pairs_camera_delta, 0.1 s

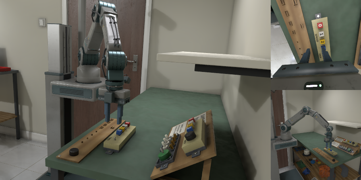R -84 113 813, -5 98 20, 91 13 -39, 40. Base. Camera 1164, 6 -98 -20

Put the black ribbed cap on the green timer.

position x=-43 y=+7 z=-50 rotation rx=-0.3 ry=+5.6 rz=+1.2 | base forward=+0 left=+0 turn_left=+0.0
